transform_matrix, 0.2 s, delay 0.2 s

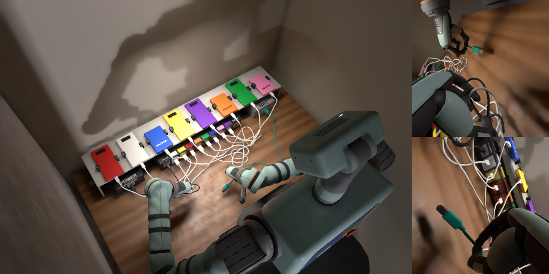R 326 -10 847, 8 -29 -95, 97 26 0, 0, tips 14 32 91, 16 44 92, 6 38 53. L 379 202 863, 22 -2 -98, 11 99 0, 15, tips 14 -20 91, 14 -60 91, 6 -36 60. Base. Camera -86 446 2074, 44 -32 -84, -56 -83 2
right matrix: -0.246 0.966 0.079 0.326 0.921 0.259 -0.291 -0.010 -0.301 0.001 -0.954 0.847; gripper: 0.000; thumb: 0.014 0.032 0.091; index: 0.016 0.044 0.092; middle: 0.006 0.038 0.053
left matrix: -0.970 0.106 0.217 0.379 0.104 0.994 -0.023 0.202 -0.219 0.001 -0.976 0.863; gripper: 0.015; thumb: 0.014 -0.020 0.091; index: 0.014 -0.060 0.091; middle: 0.006 -0.036 0.060
base: 0.000 0.000 0.000

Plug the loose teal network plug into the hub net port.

right matrix: 0.014 1.000 -0.008 0.311 0.951 -0.016 -0.308 -0.110 -0.309 -0.003 -0.951 0.844; thumb: 0.016 0.044 0.084; index: 0.018 0.033 0.085
left matrix: -0.975 0.034 0.217 0.387 0.034 0.999 -0.004 0.165 -0.217 0.003 -0.976 0.890; gripper: 0.022; thumb: 0.013 -0.018 0.090; index: 0.012 -0.067 0.091; middle: 0.005 -0.037 0.065
